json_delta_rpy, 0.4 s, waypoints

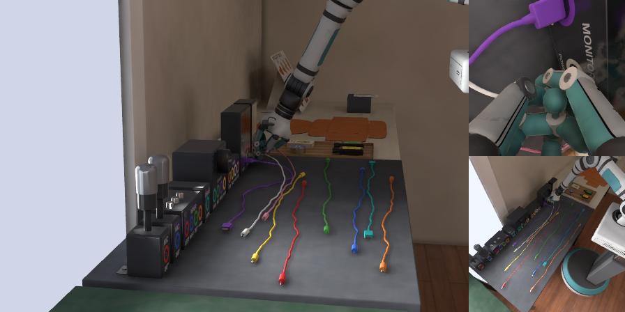R 701 -181 36, 47 2 -88, 30 -94 14, 14, tips 0 17 120, -1 -6 140, 1 6 143, 17 -13 98, 23 8 76. Base. Camera 359 1984 519, 19 -96 -21, -98 -19 0

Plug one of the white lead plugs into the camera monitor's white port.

{"arm": {"position": {"x": 8.9, "y": 1.0, "z": -0.9}, "rotation": {"roll": -0.1, "pitch": -0.2, "yaw": -0.1}, "grip": 0.14, "thumb": {"thumb_x": 0.0, "thumb_y": 10.3, "thumb_z": -20.1}, "index": {"index_x": 13.6, "index_y": 12.3, "index_z": 4.9}, "middle": {"middle_x": 5.5, "middle_y": -10.9, "middle_z": -3.7}, "ring": {"ring_x": -4.7, "ring_y": -4.2, "ring_z": -5.0}, "little": {"little_x": -2.9, "little_y": -1.3, "little_z": 17.5}}, "base": {"forward": 0.3, "left": 0.2, "turn_left": 0.0}}
